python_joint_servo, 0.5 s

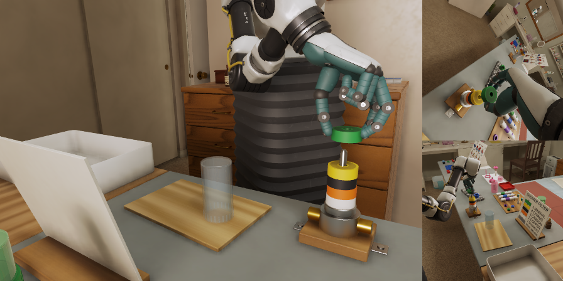R joints 35 9 90 32 -93 -50, 586 -229 181, 16 -13 -98, 60 80 -1, 34, tips 15 21 124, 24 71 125, 6 70 125, -10 43 56, -22 42 51. Torso joints 406. Camera 964 -537 296, -93 24 -27, 26 96 -5
arm.servo_j([0.615, 0.161, 1.571, 0.553, -1.616, -0.872])
arm.gripper.move(0.034)
arm.move_thumb(0.015, 0.021, 0.124)
arm.move_index(0.024, 0.071, 0.125)
arm.move_middle(0.006, 0.070, 0.125)
arm.move_ring(-0.010, 0.043, 0.056)
arm.move_little(-0.022, 0.042, 0.051)
torso.move(0.406)

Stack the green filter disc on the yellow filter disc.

arm.servo_j([0.616, 0.161, 1.551, 0.560, -1.597, -0.896])
arm.gripper.move(0.020)
arm.move_thumb(0.016, 0.038, 0.120)
arm.move_index(0.023, 0.063, 0.123)
arm.move_middle(0.006, 0.063, 0.123)
arm.move_ring(-0.011, 0.043, 0.056)
arm.move_little(-0.021, 0.042, 0.051)
